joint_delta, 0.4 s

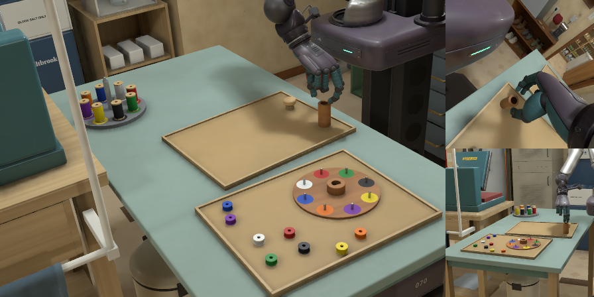R joints 53 47 65 138 -12 27 -90, 264 126 873, 0 0 -100, -29 96 0, 40, tips 15 19 125, 23 74 125, 6 74 125, -10 40 66, -21 39 60. Torso joints 676. Base. Camera 1058 1156 1501, -38 -77 -51, -87 49 -10

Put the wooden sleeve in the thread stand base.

R457534437496470458494494t500506500i500495500m500495500r500500499l500500500 B500500500
